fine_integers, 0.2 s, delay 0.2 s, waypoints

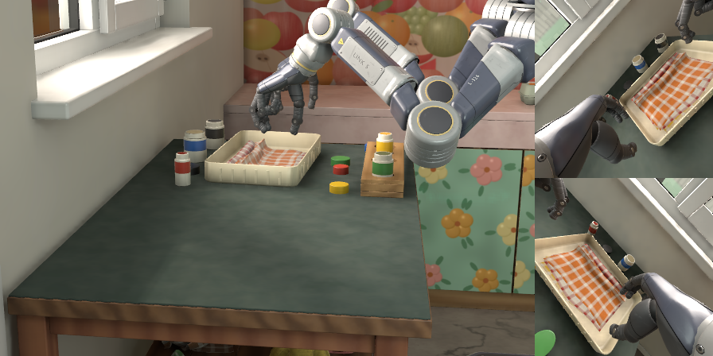R 566 -101 907, -1 0 -100, 97 26 -1, 58, tips 15 10 125, 24 83 126, 6 83 125, -10 41 66, -21 39 59. L 571 168 909, 0 0 -100, -95 31 0, 46, tips 15 -16 124, 24 -77 125, 6 -77 125, -10 -40 66, -22 -39 60. Base. Camera 368 1914 1278, 12 -96 -26, -99 -13 0
56574,-10092,90725,-19124,-24826,57,5761,1492,1044,12474,2405,8305,12565,598,8306,12508,-986,4055,6616,-2101,3949,5936,57064,16764,90885,18445,-25359,1,4578,1513,-1627,12432,2355,-7700,12526,610,-7710,12508,-996,-4021,6586,-2155,-3921,5966,0,0,0

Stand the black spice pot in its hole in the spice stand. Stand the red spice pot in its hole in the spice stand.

63058,-12774,90827,-19286,-24781,75,5807,1505,1012,12475,2402,8323,12565,594,8324,12512,-987,4053,6618,-2151,3941,5890,63025,16908,90991,18067,-25758,-67,4615,1529,-1589,12437,2403,-7800,12565,607,-7706,12546,-986,-4025,6583,-2125,-3922,5876,-2,-15,-7
